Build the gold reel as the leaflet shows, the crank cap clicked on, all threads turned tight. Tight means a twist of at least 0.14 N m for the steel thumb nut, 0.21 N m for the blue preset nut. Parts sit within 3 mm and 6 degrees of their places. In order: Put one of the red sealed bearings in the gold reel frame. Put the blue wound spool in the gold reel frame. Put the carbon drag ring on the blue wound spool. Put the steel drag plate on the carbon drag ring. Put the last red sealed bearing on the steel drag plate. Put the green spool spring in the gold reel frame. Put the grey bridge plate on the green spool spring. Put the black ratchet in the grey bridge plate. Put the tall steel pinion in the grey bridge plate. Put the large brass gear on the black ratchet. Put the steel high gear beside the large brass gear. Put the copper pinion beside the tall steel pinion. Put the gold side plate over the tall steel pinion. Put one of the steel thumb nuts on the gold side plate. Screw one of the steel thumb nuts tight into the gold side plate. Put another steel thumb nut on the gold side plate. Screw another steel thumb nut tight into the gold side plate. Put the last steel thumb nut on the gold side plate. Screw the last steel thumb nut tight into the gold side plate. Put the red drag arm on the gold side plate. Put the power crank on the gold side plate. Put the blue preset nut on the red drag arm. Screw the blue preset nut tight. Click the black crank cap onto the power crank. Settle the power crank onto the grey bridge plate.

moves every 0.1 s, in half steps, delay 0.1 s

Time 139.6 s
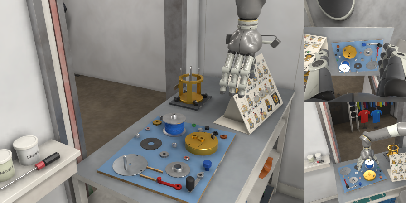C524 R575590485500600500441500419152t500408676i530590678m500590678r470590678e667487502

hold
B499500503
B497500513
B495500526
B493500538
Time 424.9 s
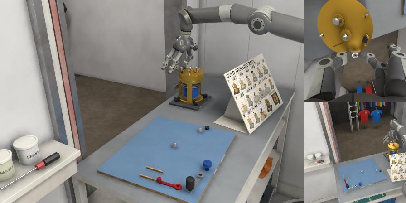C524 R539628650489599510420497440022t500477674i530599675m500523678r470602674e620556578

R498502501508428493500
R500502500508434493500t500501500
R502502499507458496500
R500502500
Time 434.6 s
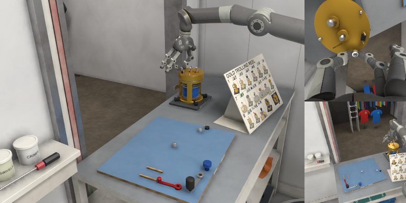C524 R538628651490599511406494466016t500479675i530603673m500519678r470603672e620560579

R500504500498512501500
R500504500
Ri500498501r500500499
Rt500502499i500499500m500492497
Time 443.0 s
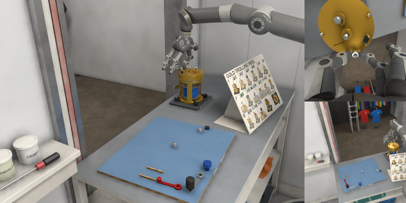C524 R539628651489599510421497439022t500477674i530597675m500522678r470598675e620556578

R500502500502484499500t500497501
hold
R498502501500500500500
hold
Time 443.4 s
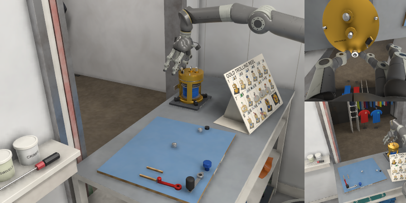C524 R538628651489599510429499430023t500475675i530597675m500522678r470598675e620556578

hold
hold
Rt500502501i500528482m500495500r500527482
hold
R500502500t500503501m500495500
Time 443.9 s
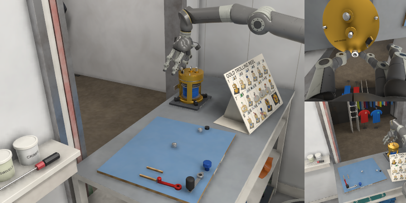C524 R538628651489599510429499429022t500475675i530604672m500521678r470605671e620557578

Rt500504501m500500499
Rt500505500m500500499
Rt500501500m500497499
Rt500511496i500498501m500478492r500498502
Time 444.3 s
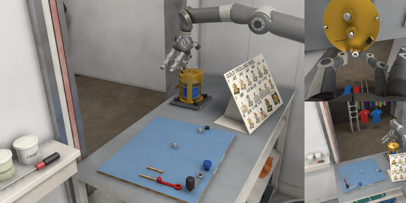C524 R539628651489599510429499429020t500478676i530624658m500521678r470624657e620556578

Rt500521490i500495504m500462481r500495505
Rt500529485i500493506m500454473r500491508
R500502500498506501500i500492506r500492507
R500502500497514502500i500492506r500492506
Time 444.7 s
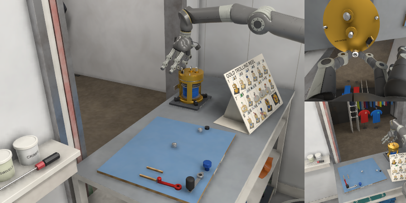C524 R538628651489599510429499429014t500480675i530620661m500518678r470619662e620556578

R499502498497520502500i500492506r500492505
R499502498497524502500i500492505
R499502498498526504500i500492505r500499500
R499502498498526504500i500493504
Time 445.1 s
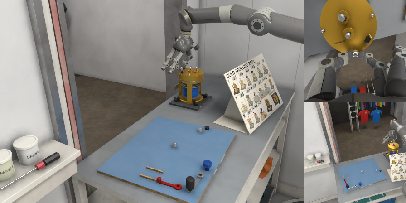C524 R539628651489599510421497439014t500481675i530610669m500518678r470605672e620558579

R499502498495526503500t500527487i500492504
R499502498495526503500
R499502498498526504500i500494503
R499502498497528502500i500494502
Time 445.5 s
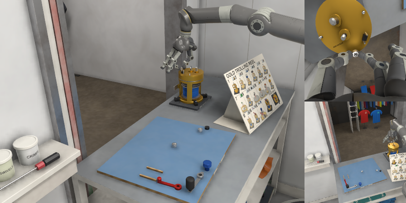C524 R539628651489599510411495455014t500481674i530600674m500518678r470602674e620558578

R499502498497528502500
R497502499497526502500
R498504497497526502500
R496504498497526502500
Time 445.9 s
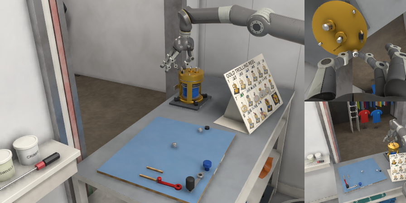C524 R539628651491599511404494472014t500481674i530594676m500518678r470602674e619560578

R496504498498516501500
hold
hold
hold
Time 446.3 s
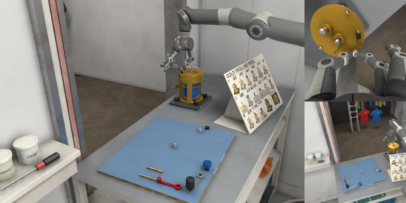C524 R539628651492599511402494483014t500481674i530594676m500518678r470602674e619563579

R497502499t500515494m500473488r500503498
R497502499498498501500t500501499m500497499r500501500
R497502499498494501500t500499500m500501500
R497504499501486502500t500498500m500502500r500501499
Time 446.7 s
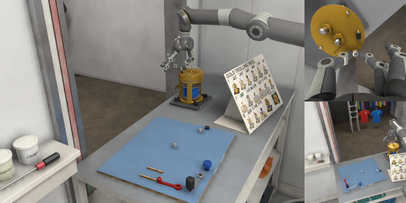C524 R539628651492599511402494482015t500480675i530594676m500519678r470601675e619564579

R499504498503462501500t500497500m500503499
R499504498504440500500r500498501
R498504501507430496500t500496501i500506498m500503500r500505497
R498502501509432495500
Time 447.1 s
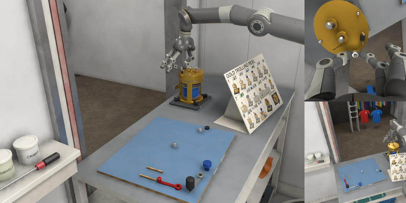C524 R539628650489599510410495456021t500478674i530594676m500522678r470602674e620557578

R497502502505458497500i500504498m500501500
Rt500497501
R499502503500498500500
hold
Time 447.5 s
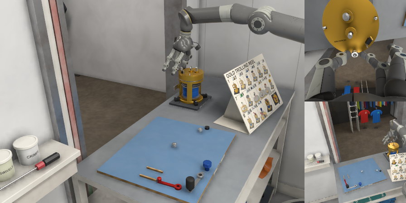C524 R538628651489599510429499430024t500476675i530599674m500524678r470606671e620556578

hold
Rt500500501i500525483m500497500r500516488
R500502500t500502501m500496500r500518486
Rt500502501
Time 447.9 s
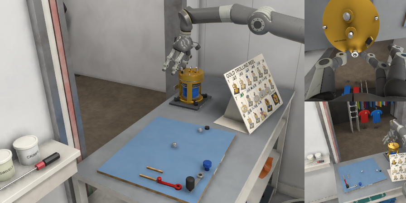C524 R538628651489599510430499429024t500476675i530605670m500523678r470610669e620557578

Rt500503501m500496500
Rt500503500m500501500
Rt500504500m500501500
Rt500505498i500500501m500491497
Rt500516494i500498502m500473489r500494505
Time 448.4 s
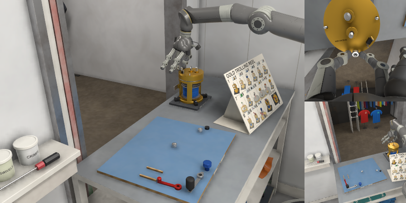C524 R539628651489599510429500429020t500478676i530624657m500522678r470624657e620556578

Rt500526488i500493506m500459478r500493506
Rt500528486i500493506m500457475r500492506
R500502500498502501500t500529485i500492506r500492506
R500502500498506501500t500528486i500492506r500492506
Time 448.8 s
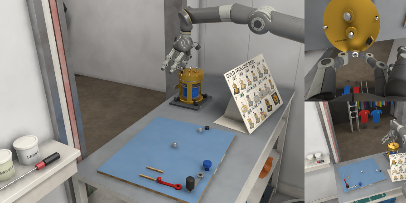C524 R539628651489599510429500429014t500480675i530619661m500518677r470618663e620556578

R499502498498512501500i500492506m500457475r500492505
R499502498498520504500i500492505r500492505
R499502498498524504500i500492505r500492505
R499502498497526502500i500492505r500492505
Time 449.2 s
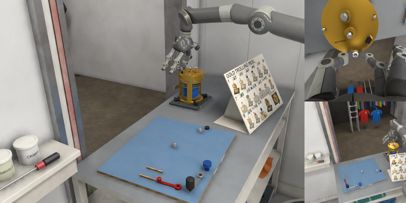C524 R539628651489599510424498435014t500481674i530610669m500518677r470608670e620556578

R497502499495526503500i500492505r500492504
R499502498495526503500
R499502498498528504500i500496502r500496502
R499502498498528504500t500527487r500496501
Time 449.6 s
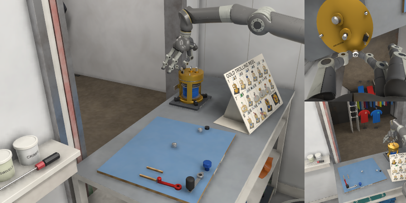C524 R539628651489599510413495450014t500481674i530600674m500518677r470598675e620557578

R499502498497526502500
R497502499497526502500i500498500
R497502499497528502500
R496502498497528502500i500497501
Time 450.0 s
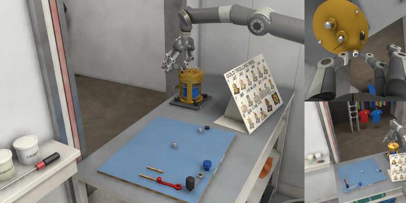C524 R539628651490599511406494467014t500481674i530598675m500518677r470594676e619558578

R496502498496526500500
R498502497498518501500
R499502498498508501500
hold
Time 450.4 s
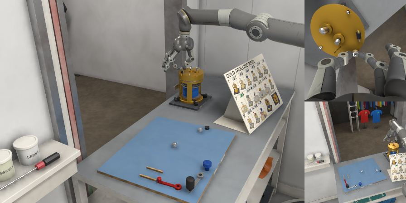C524 R539628651492599511402494483014t500481674i530595676m500518677r470594676e619562579

R497502499
hold
hold
Rt500521491m500466483
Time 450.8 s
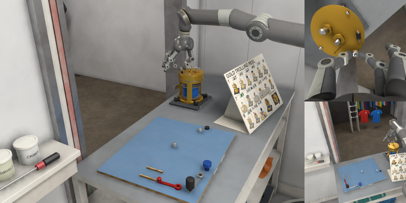C524 R539628651492599510402494483014t500481674i530595676m500518677r470594676e619565580

R497502499501500502500t500507498m500487496
R497502499501494502500t500499500m500501500
R497504499501486502500t500498500m500502500
R498504501503464501500t500497500m500503500
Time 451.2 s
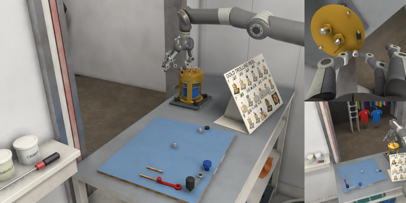C524 R539628651491599511402494480016t500480675i530595676m500519678r470594676e619562579

R497504499506440499500
R498504501507430496500t500497500i500504498r500504498
R498502501506432494500
R499502503505458497500
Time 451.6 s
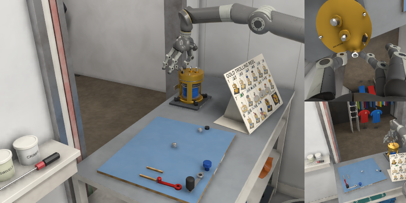C524 R539628650489599510417496444022t500477674i530595676m500522678r470595676e620556578

R498502501502486499500t500499501m500501500
hold
R498502501500500500500t500501500
Rt500501500m500501500
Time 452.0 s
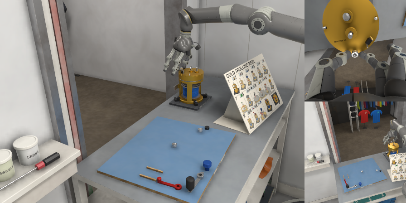C524 R539628651489599510429499430023t500476674i530598674m500522678r470598674e620557579

hold
hold
Rt500502501i500526482m500496500r500527483
hold
Rm500496500
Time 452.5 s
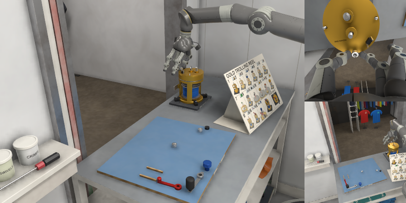C524 R539628651489599510429499429022t500477675i530604671m500522678r470605671e620557579

Rt500498501m500499500
Rt500508497i500501500m500485494r500499501
Rt500520492i500498503m500469485r500495505
Rt500529486i500493505m500458475r500493506
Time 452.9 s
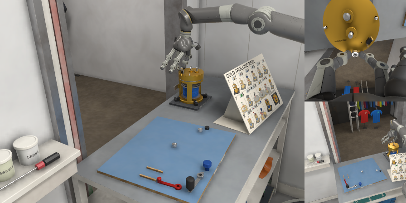C524 R539628651489599510429499429018t500478675i530624657m500519678r470624658e620557579

Ri500493506m500459476r500491507
R500502500498502501500i500492506m500459476r500492506
R500500500498508501500i500492506r500494504
R498500501499516503500i500492506
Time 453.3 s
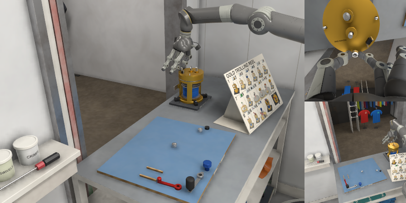C524 R539628651489599510429499430014t500480674i530617663m500517677r470611668e620557579

R500500500498522504500i500492505r500500499
R500500500497524502500i500492505
R498502501497526502500i500492505r500504498
R499502498498526504500i500492505
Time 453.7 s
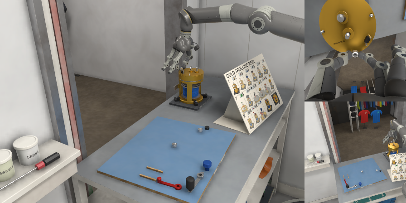C524 R538628651489599510420497440014t500480674i530607670m500518677r470603673e620557578

R501502497498526504500
R501502497495528503500
R500502496495528503500i500499500r500499500
R500502496497526502500
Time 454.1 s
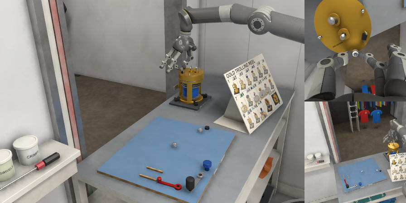C524 R538628651489599510410494457014t500480674i530599675m500517677r470608670e620557578

R501502495497526499500i500499500r500497502
R500502496497526499500i500497501r500495503
R500502496496526500500
R500502496497522502500i500497501r500498501
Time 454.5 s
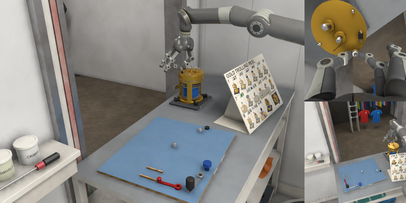C524 R538628651491599511404494474014t500480674i530597675m500517677r470604672e619560579

R499502498498512501500r500499500
hold
Rm500458476r500498501
Rr500496502
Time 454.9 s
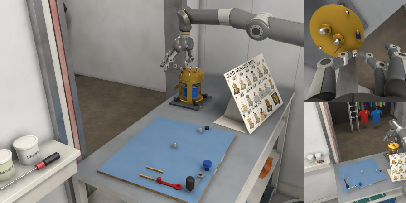C524 R538628651491599510402493483014t500480674i530594676m500518677r470601674e619563579

Rt500515494m500475489r500498501
R499502498500500500500t500501499m500497499r500501499
R499502498500498500500t500499500m500501500
R499502498500492500500t500498500m500502500
R499502498503476501500t500498500
